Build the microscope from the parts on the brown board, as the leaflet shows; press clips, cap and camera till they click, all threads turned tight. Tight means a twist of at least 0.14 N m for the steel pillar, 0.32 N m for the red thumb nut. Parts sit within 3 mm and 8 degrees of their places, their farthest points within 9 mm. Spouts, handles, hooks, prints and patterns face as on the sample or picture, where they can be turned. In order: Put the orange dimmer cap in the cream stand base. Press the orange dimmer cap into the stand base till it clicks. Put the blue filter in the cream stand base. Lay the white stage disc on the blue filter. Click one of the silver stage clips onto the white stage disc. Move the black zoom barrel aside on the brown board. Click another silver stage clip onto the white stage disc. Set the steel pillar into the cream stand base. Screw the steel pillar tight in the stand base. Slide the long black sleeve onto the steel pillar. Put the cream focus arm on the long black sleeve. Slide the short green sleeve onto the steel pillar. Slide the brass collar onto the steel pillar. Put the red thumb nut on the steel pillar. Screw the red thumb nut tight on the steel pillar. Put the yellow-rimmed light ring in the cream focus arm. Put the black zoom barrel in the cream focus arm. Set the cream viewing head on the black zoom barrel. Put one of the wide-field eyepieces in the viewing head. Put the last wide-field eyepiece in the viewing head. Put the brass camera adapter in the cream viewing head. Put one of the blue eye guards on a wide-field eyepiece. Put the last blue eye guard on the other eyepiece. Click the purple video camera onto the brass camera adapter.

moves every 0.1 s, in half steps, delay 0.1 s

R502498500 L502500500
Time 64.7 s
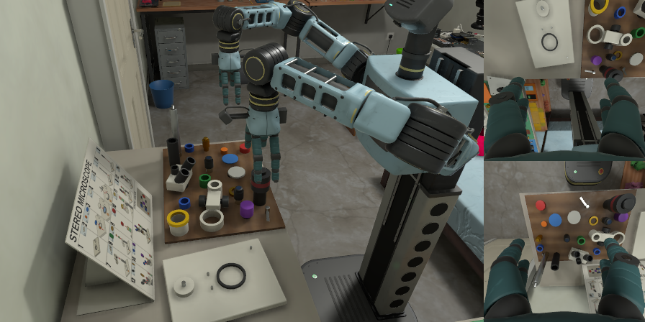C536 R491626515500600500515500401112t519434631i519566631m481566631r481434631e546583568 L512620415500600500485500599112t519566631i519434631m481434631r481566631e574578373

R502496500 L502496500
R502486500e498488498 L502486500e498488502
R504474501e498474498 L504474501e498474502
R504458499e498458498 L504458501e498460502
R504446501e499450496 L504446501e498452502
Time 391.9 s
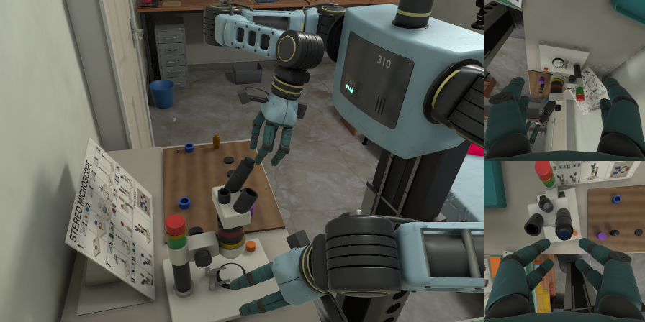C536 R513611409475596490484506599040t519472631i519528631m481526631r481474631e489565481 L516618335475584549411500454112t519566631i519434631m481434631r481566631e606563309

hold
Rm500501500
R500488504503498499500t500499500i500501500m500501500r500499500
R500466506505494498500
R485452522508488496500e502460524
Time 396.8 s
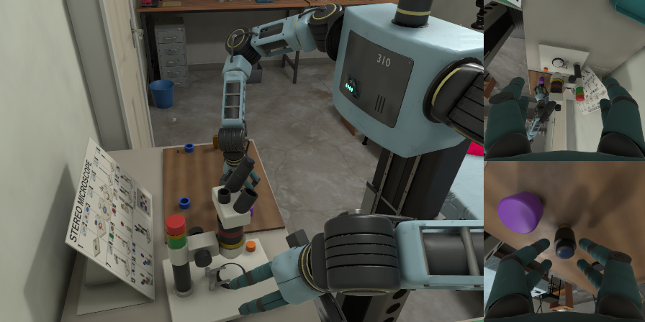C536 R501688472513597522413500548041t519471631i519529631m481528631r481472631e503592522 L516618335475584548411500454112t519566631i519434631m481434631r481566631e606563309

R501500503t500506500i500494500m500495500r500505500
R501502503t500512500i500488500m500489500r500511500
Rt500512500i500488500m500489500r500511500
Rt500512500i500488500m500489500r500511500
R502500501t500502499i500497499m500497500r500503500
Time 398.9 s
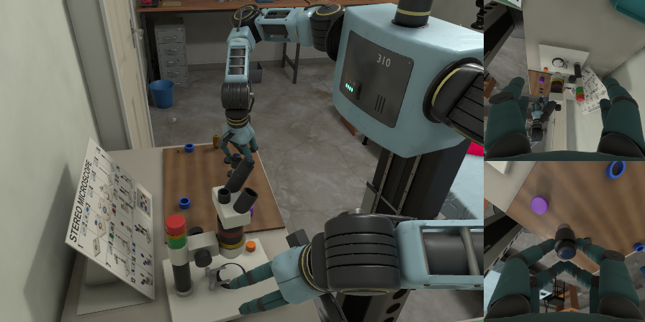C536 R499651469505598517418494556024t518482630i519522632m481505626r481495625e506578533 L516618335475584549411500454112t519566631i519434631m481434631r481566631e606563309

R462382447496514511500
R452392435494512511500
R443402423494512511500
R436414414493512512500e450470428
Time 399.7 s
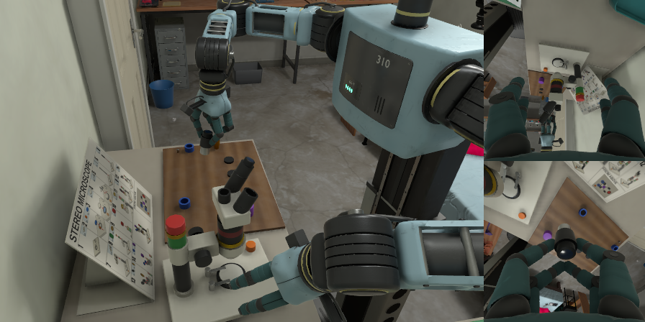C536 R480621442494599511428488568024t518482630i519522632m481505626r481495625e493569512 L516618335475584548411500454112t519566631i519434631m481434631r481566631e606564309

R486432388491512514500
R515430390491512514500
R545432397491512514500
R573434408489512511500
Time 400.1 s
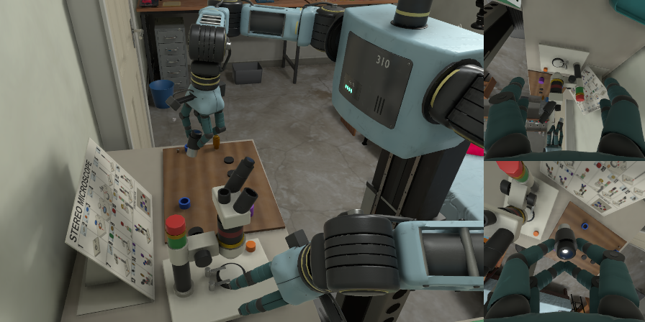C536 R480610423488599507434486574024t518482630i519522632m481505626r481495625e489564496 L516618335475584548411500454112t519566631i519434631m481434631r481566631e606564309

R593440422489512511500e502446426
R607444431489514511500e508440428
R614452440489514511500
R618464442490512509500
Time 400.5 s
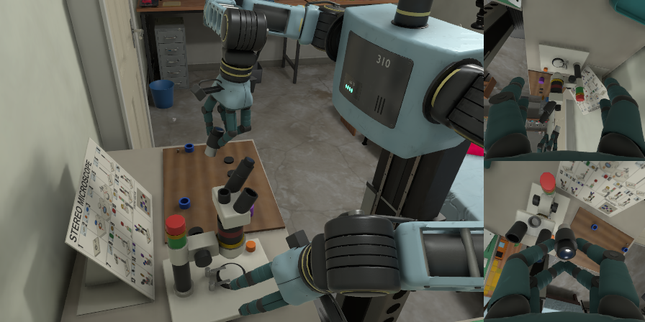C536 R496600410481598503441486580024t518482630i519522632m481505626r481495625e490555483 L516618335475584549411500454112t519566631i519434631m481434631r481566631e606563309

R619478440490512509500
R606504439490512509500e528462414
R585540444490512509500e527476422
R553562456491510507500e520494441
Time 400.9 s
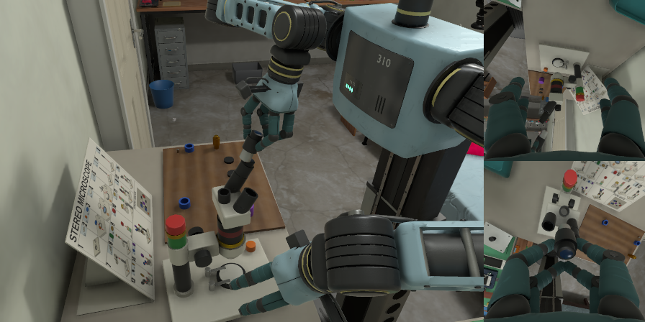C536 R514600399475597500448487584024t518482630i519522632m481505626r481495625e494549468 L516618335475584549411500454112t519566631i519434631m481434631r481566631e606563309

R525566473t500530484i500452464e510512463
R503556486495504502500
R493544495
R494530500
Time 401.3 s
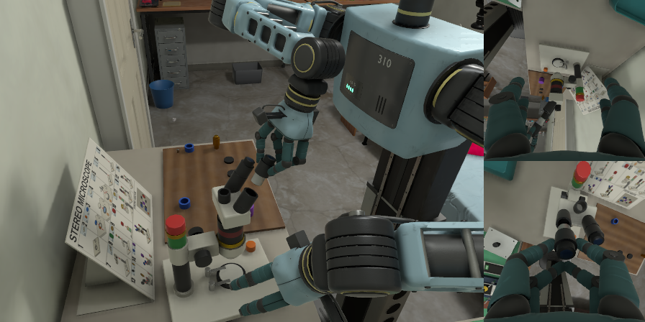C536 R517610395473596498451488586024t518482630i519522632m481505626r481495625e495551463 L516618335475584548411500454112t519566631i519434631m481434631r481566631e606563309

hold
hold
hold
hold
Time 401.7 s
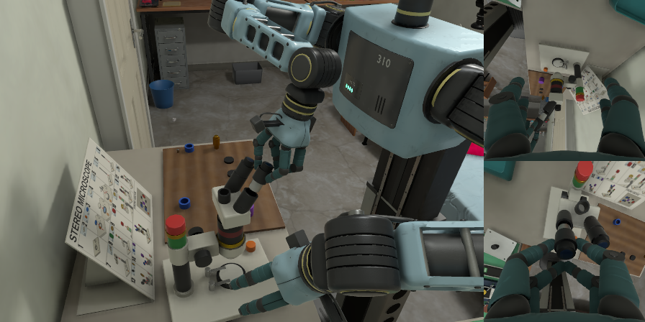C536 R516612395473596498451488586024t518482630i519522632m481505626r481495625e495552463 L516618335475584549411500454112t519566631i519434631m481434631r481566631e606563309

hold
hold
hold
hold
R500498504
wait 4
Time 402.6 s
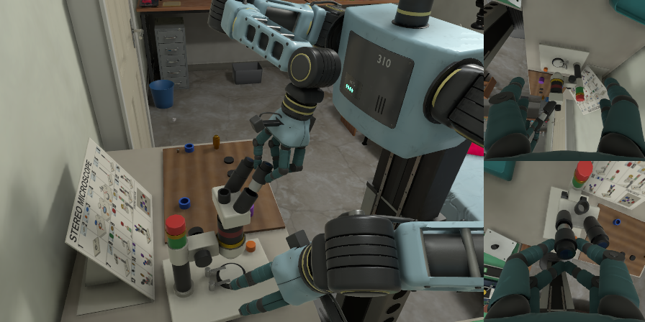C536 R516612395473596498451488586024t518482630i519522632m481505626r481495625e495552464 L516618335475584549411500454112t519566631i519434631m481434631r481566631e606563309

R501502503501502503500
R500508500502504505500
R499510497504504506500
R496512499
R494510498t500530485i500452463
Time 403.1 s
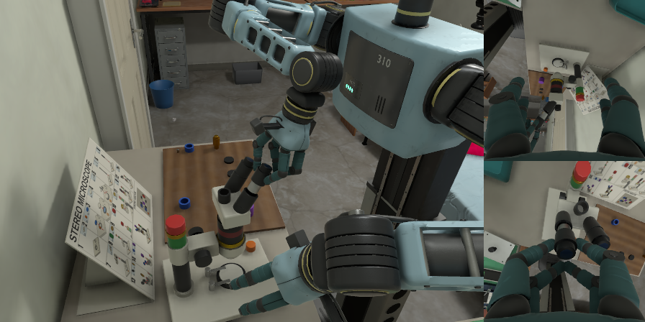C536 R516614394471596500453485587024t518482630i519522632m481505626r481495625e495552461 L516618335475584549411500454112t519566631i519434631m481434631r481566631e606563309

R494510500
R496510500
R495510502
R496510500
